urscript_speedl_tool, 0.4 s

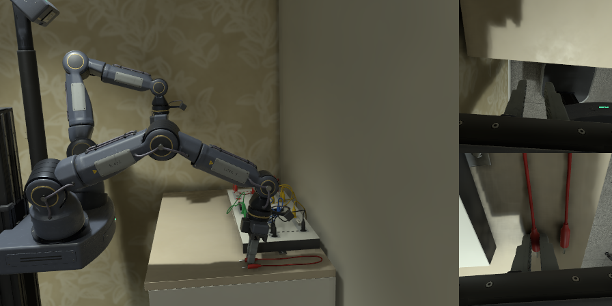R 43 555 1196, -21 98 -3, 12 0 -99, 11. L -271 303 1710, 1 100 0, 9 0 -100, 25. Base. Camera 1371, -1 20 98, 100 3 0

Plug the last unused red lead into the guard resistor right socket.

speedl(in_tool([-0.125, -0.003, -0.011, 0.03, 0.00, 0.15]), a=5) # right
rq_move(255) # right
speedl(in_tool([0.000, 0.000, 0.000, 0.00, 0.00, 0.00]), a=5) # left
rq_move(198) # left
set_base([0.000, 0.000, 0.000])
